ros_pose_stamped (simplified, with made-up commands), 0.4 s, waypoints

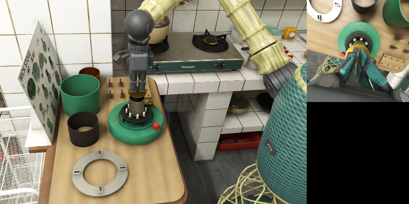R 644 -218 206, 0 1 -100, 0 -100 -1, 7. Camera 756 587 800, -16 -76 -63, -98 16 6
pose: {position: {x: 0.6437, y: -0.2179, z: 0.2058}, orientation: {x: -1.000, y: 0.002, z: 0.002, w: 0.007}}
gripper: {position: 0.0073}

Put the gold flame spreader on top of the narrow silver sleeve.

pose: {position: {x: 0.6452, y: -0.2202, z: 0.1975}, orientation: {x: -1.000, y: 0.002, z: 0.002, w: 0.002}}
gripper: {position: 0.0002}
